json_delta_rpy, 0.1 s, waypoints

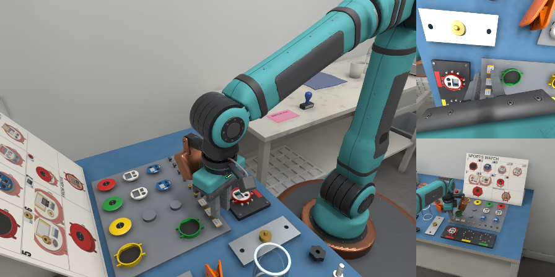R 569 125 853, -1 0 -100, 88 48 -1, 22. Camera 707 527 1302, -23 -82 -53, -96 29 -3

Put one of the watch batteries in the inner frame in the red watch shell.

{"arm": {"position": {"x": 8.7, "y": 5.8, "z": -7.3}, "rotation": {"roll": 0.1, "pitch": -0.1, "yaw": -9.5}}}
